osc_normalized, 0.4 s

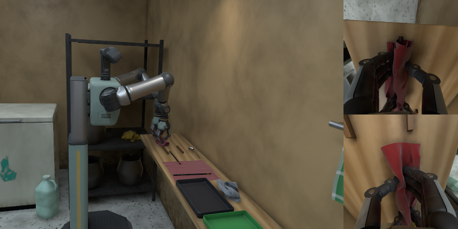R 467 35 22, 0 0 -100, -100 1 0, 6, tips 0 -10 143, 23 10 146, 0 13 146, -23 13 146. L 463 181 20, 1 -1 -100, 100 -2 1, 20, tips 0 19 145, 23 -20 146, 0 -19 146, -23 -19 146. Base. Camera -91 -1903 691, 29 93 -23, 96 -29 6

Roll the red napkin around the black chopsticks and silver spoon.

[0.000, 0.000, 0.000, 0.000, 0.000, 0.000, 1.00, 0.000, 0.000, 0.000, 0.000, 0.000, 0.000, 0.000, 0.000, 0.000, 0.000, 0.000, 0.000, 0.000, 0.000, 0.000, 0.000, 0.000, 0.000, 0.75, 0.000, -0.021, -0.006, 0.000, 0.011, -0.004, 0.000, 0.008, -0.003, 0.000, 0.012, -0.003, 0.000, 0.000, 0.000]
